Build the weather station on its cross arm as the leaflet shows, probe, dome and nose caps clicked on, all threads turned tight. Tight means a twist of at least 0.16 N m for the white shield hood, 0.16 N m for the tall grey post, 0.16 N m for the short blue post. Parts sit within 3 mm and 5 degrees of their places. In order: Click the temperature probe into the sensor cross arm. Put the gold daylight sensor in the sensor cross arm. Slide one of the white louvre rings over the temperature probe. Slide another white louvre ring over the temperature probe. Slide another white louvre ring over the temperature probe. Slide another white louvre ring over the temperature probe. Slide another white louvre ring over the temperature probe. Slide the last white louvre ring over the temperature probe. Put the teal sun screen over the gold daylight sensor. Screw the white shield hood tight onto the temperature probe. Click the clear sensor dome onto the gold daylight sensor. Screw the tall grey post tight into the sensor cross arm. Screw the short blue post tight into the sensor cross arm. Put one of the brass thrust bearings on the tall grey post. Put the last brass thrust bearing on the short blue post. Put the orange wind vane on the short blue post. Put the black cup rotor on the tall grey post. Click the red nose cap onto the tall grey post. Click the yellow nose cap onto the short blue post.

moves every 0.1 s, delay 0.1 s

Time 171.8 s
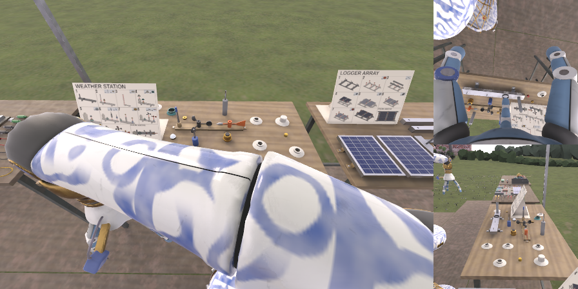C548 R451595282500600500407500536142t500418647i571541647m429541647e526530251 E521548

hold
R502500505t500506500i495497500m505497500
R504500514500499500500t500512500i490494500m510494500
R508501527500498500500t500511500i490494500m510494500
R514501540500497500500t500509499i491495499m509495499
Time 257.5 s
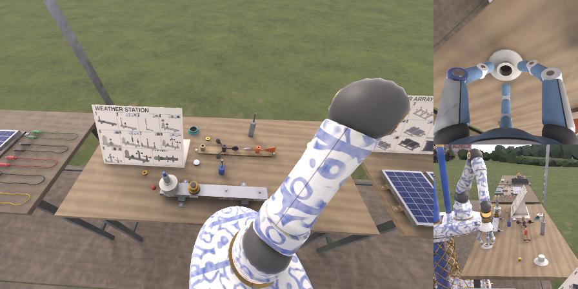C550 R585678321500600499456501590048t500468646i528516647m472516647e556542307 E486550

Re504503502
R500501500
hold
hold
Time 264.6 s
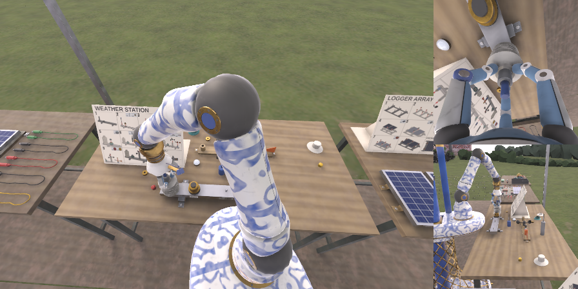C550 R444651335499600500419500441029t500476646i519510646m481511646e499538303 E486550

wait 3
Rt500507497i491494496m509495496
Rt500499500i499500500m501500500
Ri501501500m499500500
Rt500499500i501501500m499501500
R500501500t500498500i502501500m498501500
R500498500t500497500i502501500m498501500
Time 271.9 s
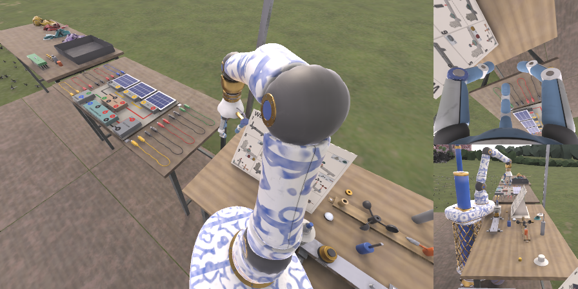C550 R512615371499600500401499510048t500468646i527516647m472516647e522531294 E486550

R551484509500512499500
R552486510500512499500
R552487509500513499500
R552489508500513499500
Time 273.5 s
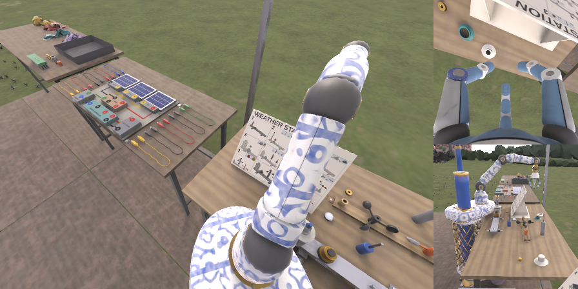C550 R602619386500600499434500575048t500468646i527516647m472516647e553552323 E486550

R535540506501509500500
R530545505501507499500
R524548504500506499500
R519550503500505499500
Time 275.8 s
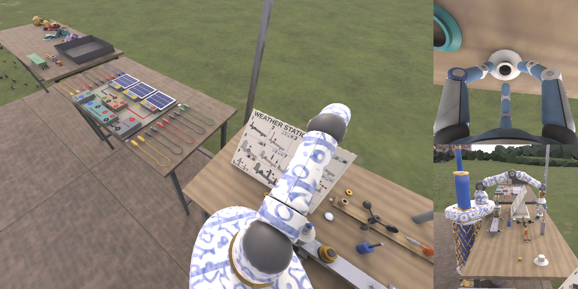C550 R622677390500600500448500585048t500468646i527516647m472516647e570584335 E486550

R500508500
hold
hold
hold
hold
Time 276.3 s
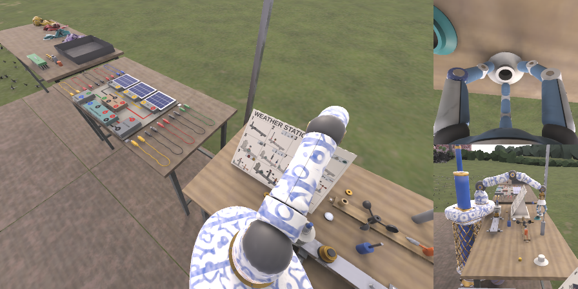C550 R622679390500600501448500585048t500468646i527516647m472516647e571585336 E486550

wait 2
Rt500504500i496497500m504498500
hold
Rt500504500i496497500m504498500
Rt500504500i495498500m504497500
Rt500504500i495498500m504497500
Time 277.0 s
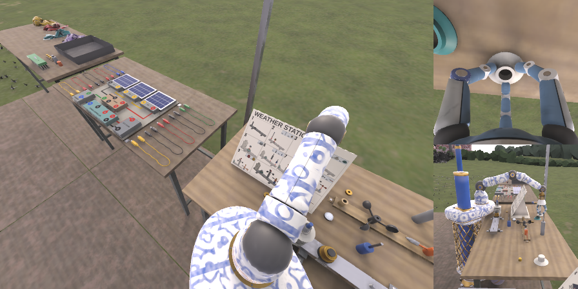C550 R622679390500600501448500585037t500473646i523513647m477514647e571585336 E486550

Rt500504500i495498500m504497500
Rt500499500i495497500m505497500
Ri498498500m501500500
Rt500506498i493496497m508496497
Rt500512496i486492493m514493493
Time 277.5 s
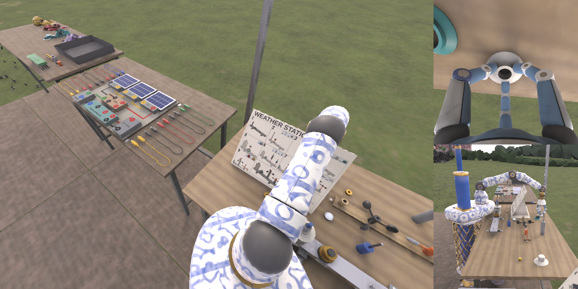C550 R622679390500600501448499585034t500473647i520511647m478512647e571585336 E486550

Rt500516494i481490490m519490490
hold
R500494500i483490491m518489491
R500481500
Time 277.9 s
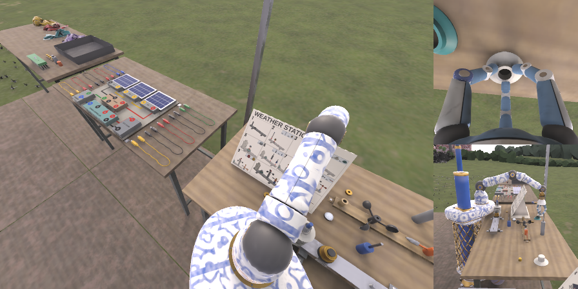C550 R622679390500600501448500585030t500476646i519511646m480512646e571584335 E486550

R499465500500499500500
R497454499e490477495
R495448499500499500500
R492447498
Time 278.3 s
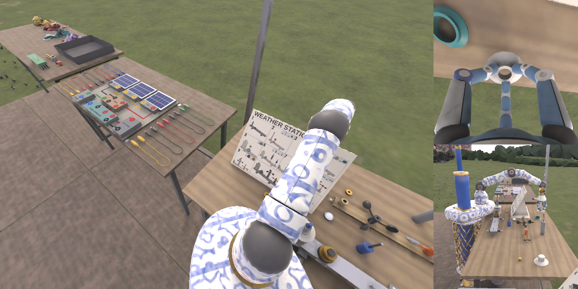C550 R621663390500600501447499585030t500476646i519510646m480512646e567574333 E486550

R490447497499498500500
R487448497499497501500
R484449496500496501500i482491491m517489491
R481451494500496500500
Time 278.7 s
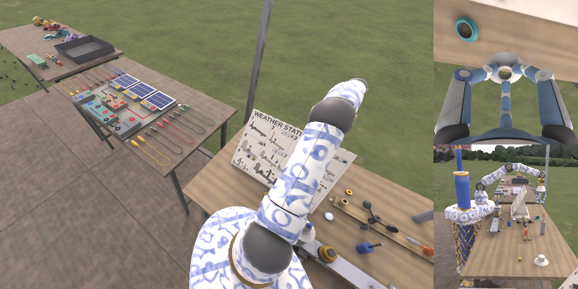C550 R616640388500600501444500583030t500476646i519510646m480512646e562562328 E486550

R477452493499495500500
R473454493499495501500
R469457491499494501500
R466460490499493500500
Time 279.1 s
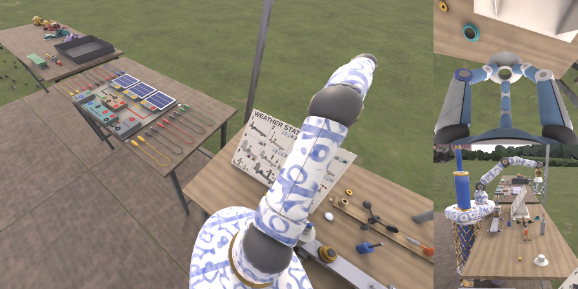C550 R605619385500600501438500579030t500476646i519510646m480512646e553551321 E486550

R462464489500492500500
R458469488500492501500
R455475487499491501500
R453481487499490500500
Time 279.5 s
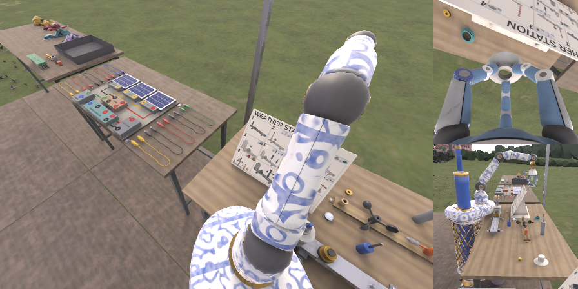C550 R588604379500600501430500571030t500476646i519510646m480512646e542540310 E486550

R451488486499490500500
R449495485499490501500
R449503485499490501500
R450510485499490501500
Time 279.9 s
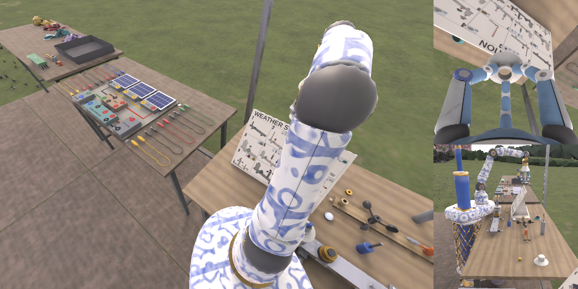C550 R567600373500600500419500559030t500476646i519510646m480512646e533532298 E486550

R451516486500490501500i482492491m516489491
R454523486500491501500
R458529487499492501500
R461533488499492500500
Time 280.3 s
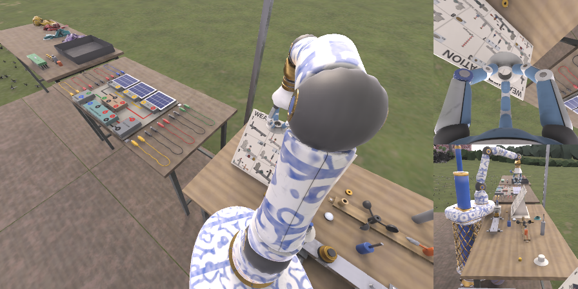C550 R546609367500600500412500547030t500476646i519511646m480511646e528530290 E486550

R463536489500493500500
R466539490500493501500
R470541491500494501500
R474543492500495501500
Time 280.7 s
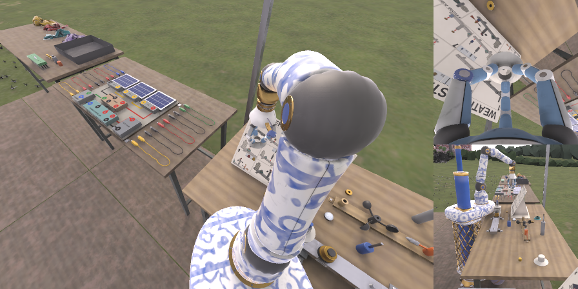C550 R531626362500600500407500537030t500476646i518511646m480511646e525530290 E486550

R479537493500496501500
R486526495500497500500
R492517497
R495511498
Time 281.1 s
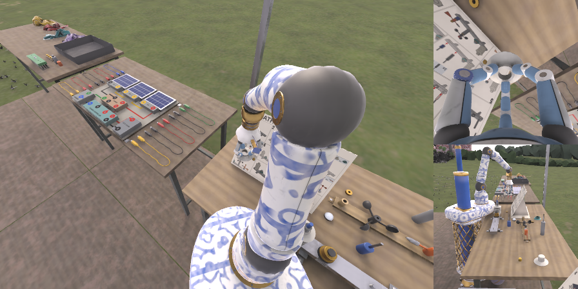C550 R522640359500600499405500532030t500476646i518511646m480511646e524531294 E486550

R497506499
hold
R500500500
hold
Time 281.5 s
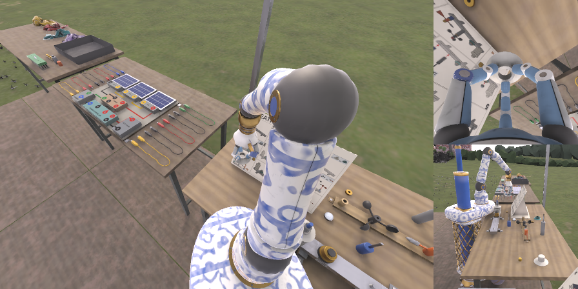C550 R521643359500600500405500532030t500476646i518511646m480511646e524531295 E486550

hold
B497499500
B487496500
B474491500
B462487500
R501499498501499501500 B453485500
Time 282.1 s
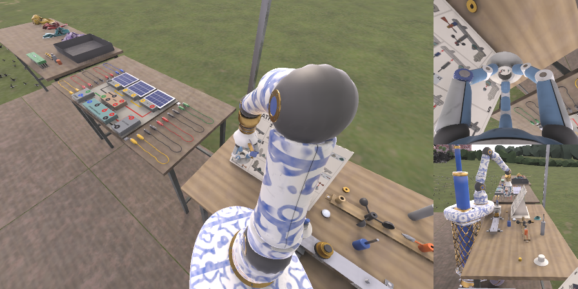C551 R521643359500600499405500532030t500476646i518511646m480511646e526531293 E486550

B448484500
R500499499500500500500 B448483500
Rt500515493m517490492 B452484500
B460487500
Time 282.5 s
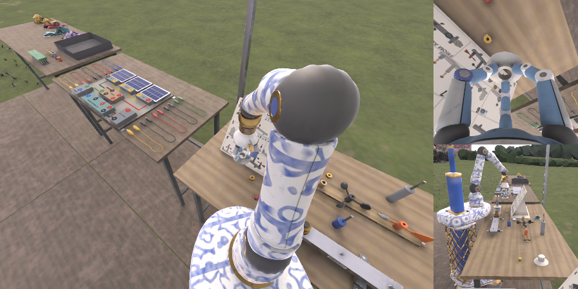C550 R521642359500600500405500531030t500476646i518511646m480511646e525531293 E486550

B471491500
B485495500
B494497500
B495493500
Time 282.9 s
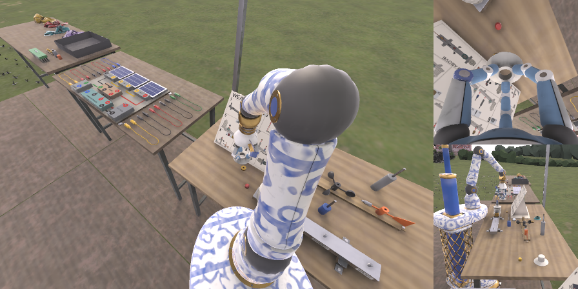C550 R521642359500600500405500531030t500477646i518512646m480512647e524531295 E486550

B490486500
B483478500
B478472500
B475468500
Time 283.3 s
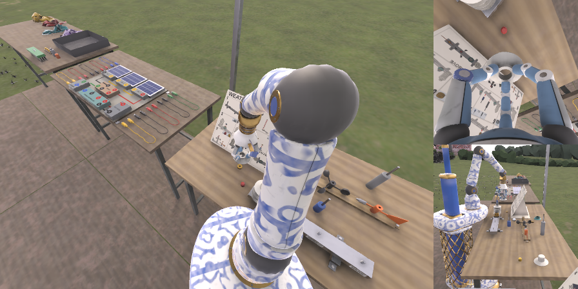C551 R521643359500600500405500531030t500477646i518512646m480512647e526531294 E486550

B473466500
B473466500
B475467500
B477470500
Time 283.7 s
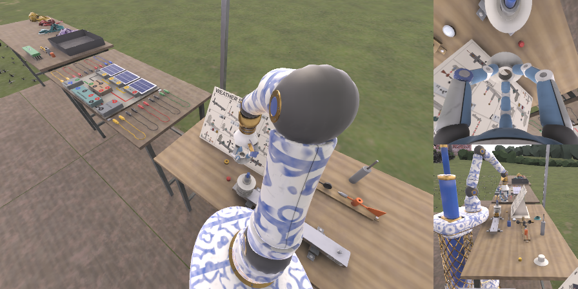C550 R521642359500600500405500531030t500477646i518512646m480512647e526531294 E486550

B481475500
B486482500
B491489500
hold
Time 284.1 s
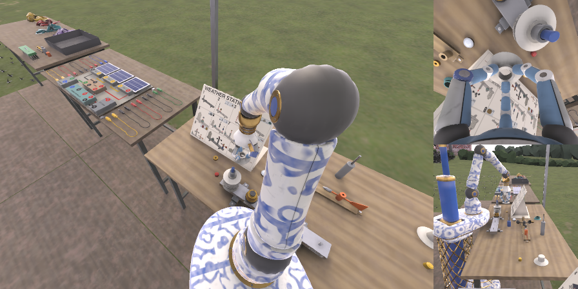C550 R521642359500600500405500531030t500477646i518512646m480512647e524531295 E486550

hold
hold
hold
hold
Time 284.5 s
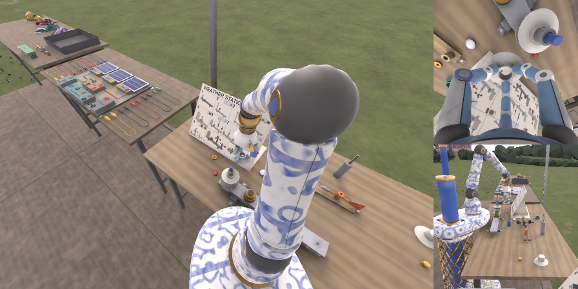C550 R521643359500600500405500531030t500477646i518512646m480512647e524531295 E486550

hold
R498491497500499500500t500514494i484491491m518491491
R495481493500498500500
R489474485500496500500
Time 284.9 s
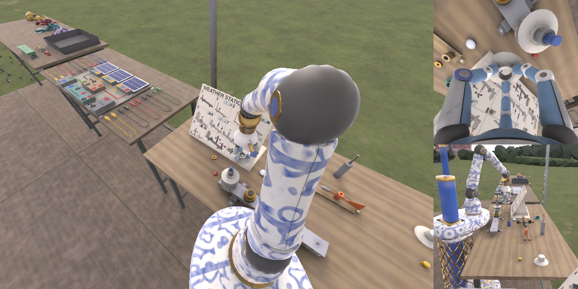C551 R521640358500600500405500530030t500477646i519511646m480512647e524530291 E486550

R484472478500494500500
R480482472500492500500
R478495469500491500500
R482501475499493500500
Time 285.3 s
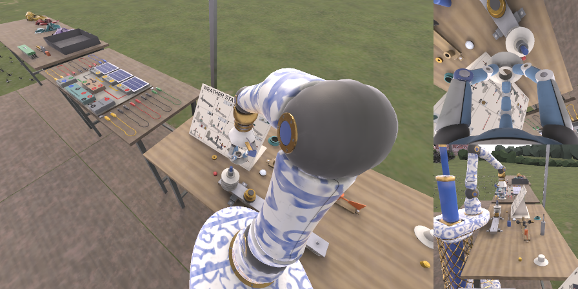C550 R513631348500600501402500521030t500477646i519511646m480513646e523528277 E486550

R488502482499495500500i483492492m517489491
R494501491
R498500498
hold
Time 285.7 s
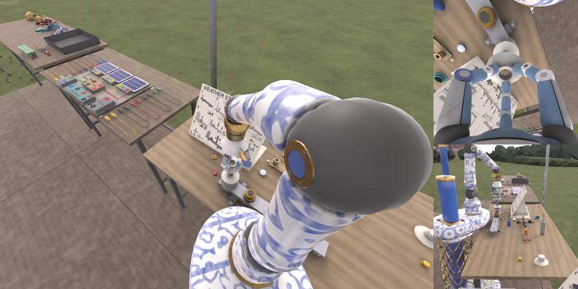C550 R509632341500600500401500515030t500477646i519512646m480512646e523527274 E486550

hold
hold
hold
hold
R500507499
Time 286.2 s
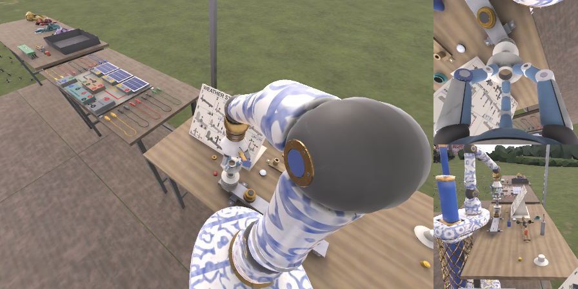C550 R509632341500600500401500515030t500477646i519512646m480512646e523527274 E486550

R500514498
R500518499
R500518499
R500514499
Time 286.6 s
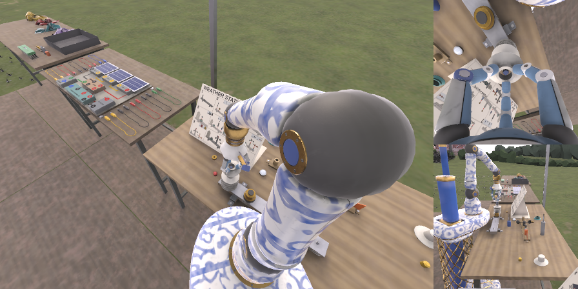C550 R509639341500600500401500515030t500477646i519512646m480512646e522528278 E486550

R500509500
R500510500
R500514500
R500514500
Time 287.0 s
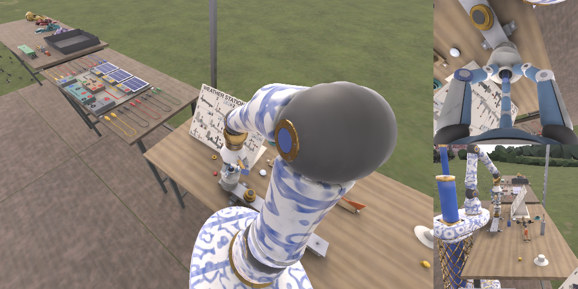C550 R509644341500600500401500515030t500477646i519512646m480513647e522528282 E486550

R500511500
R500507499
hold
hold
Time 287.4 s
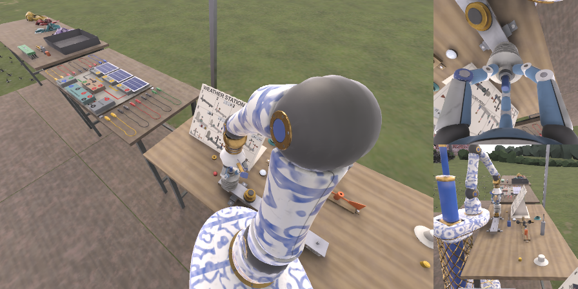C550 R509647341500600500401500515030t500477646i519512646m480512646e522528284 E486550

hold
hold
R500500500
hold
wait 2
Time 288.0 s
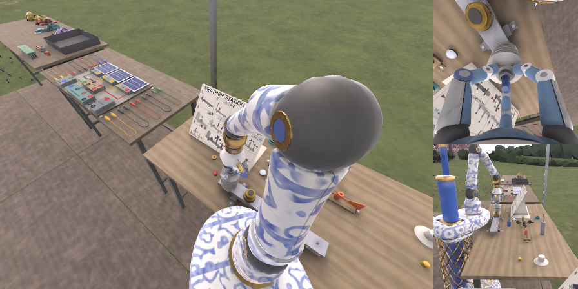C550 R509647341500600500401500515030t500477646i519512646m480512646e522528284 E486550

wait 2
R500500500
Ri482493492
Rt500510496i487495495m512492494
R500501500t500503499i496498499m504498499
Rt500499500i501500500m499500500
Rt500499500i501500500m499501500
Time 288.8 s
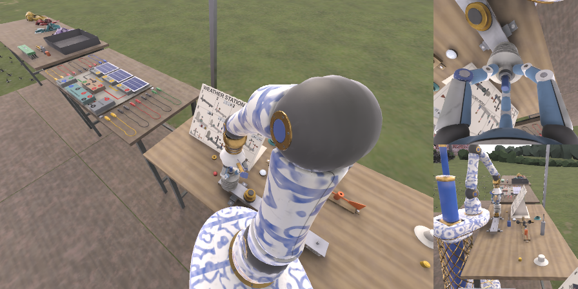C550 R509647341500600500401500515031t500476646i519512647m479513647e522528284 E486550

Rt500498500i502501500m499501500
Rt500498500i502501500m498501500
R501498500t500494500i507504500m494503500
R504487500t500488500i513508500m488507500
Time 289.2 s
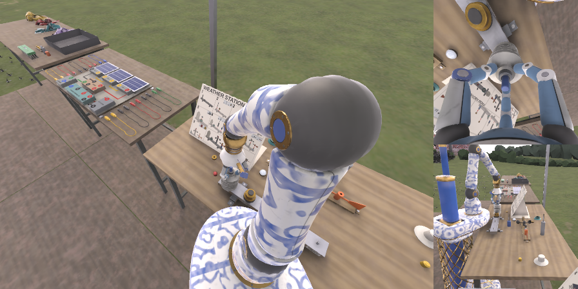C550 R509647341500600500401500515036t500473646i522513647m477514647e522528284 E486550

R510476500500499500500i512506500m489506500
R524470501500498500500t500493500i507504500m493503500
R537469502500498500500
R544473502500497500500
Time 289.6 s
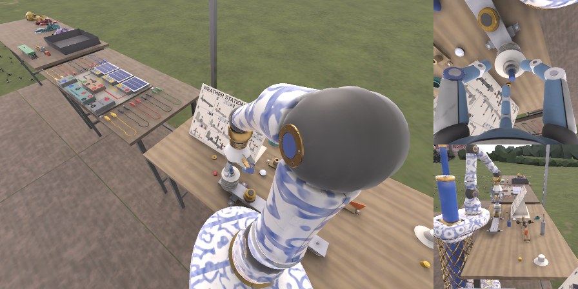C550 R516637341500600500401500513061t500462646i533520647m467520647e524527274 E486550

R547477503500497500500
R549480505499496499500
R550482507499496499500
R551484509500496499500
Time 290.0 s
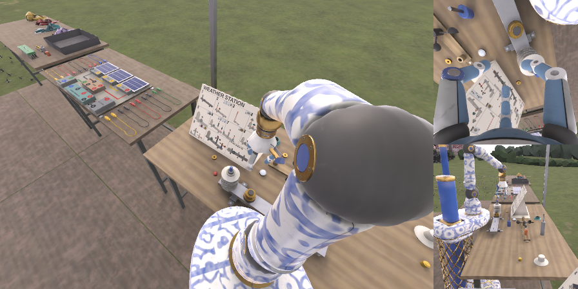C550 R537627343499600500400499507062t500461646i533520647m466519647e525527272 E486550

R550486512500496499500
R549489517500496499500
R547492523500495499500
R543494530500495499500
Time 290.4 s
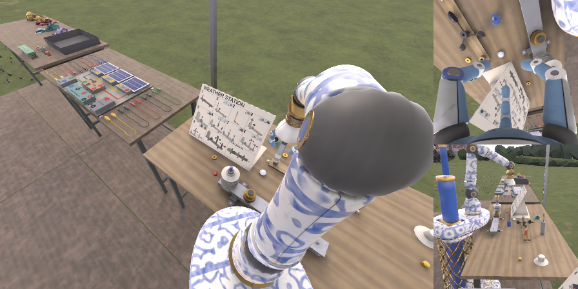C550 R558621349499600500400499501062t500461646i533520647m466519647e529528283 E486550

R538497537500495499500
R531502543500495499500
R524507547501495499500
R516511549501495499500
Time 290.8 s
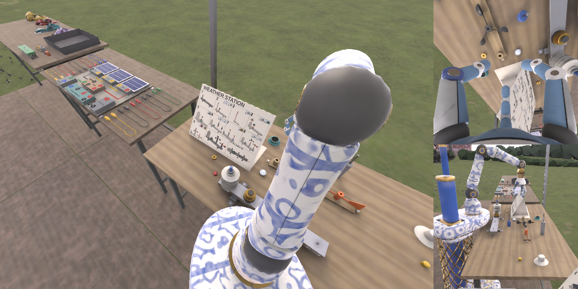C550 R573620365499600499400499494062t500461646i533520647m466519647e535534302 E486550

R512515550501495499500
R507519550501496500500
R503524549501496500500
R501528546501497499500
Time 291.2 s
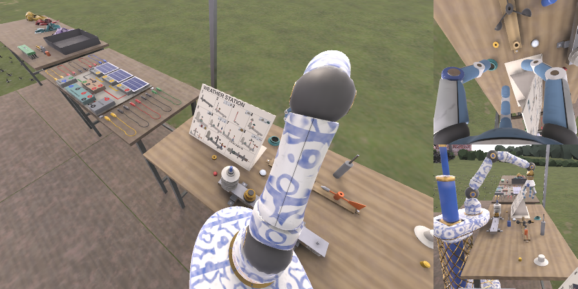C550 R578626386499600499401499487062t500461646i533520647m466519647e541546321 E486550

R499533544501497499500
R498538540501497500500
R498542535502498500500
R497546528502498500500
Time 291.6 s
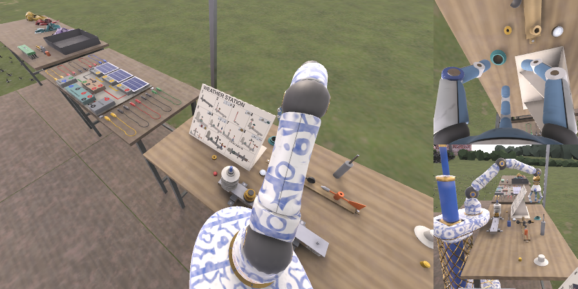C550 R578641404500600499402499482062t500461646i533520647m466519647e545562335 E486550

R497549523
R498550516501499500500
R498547511
R498535506
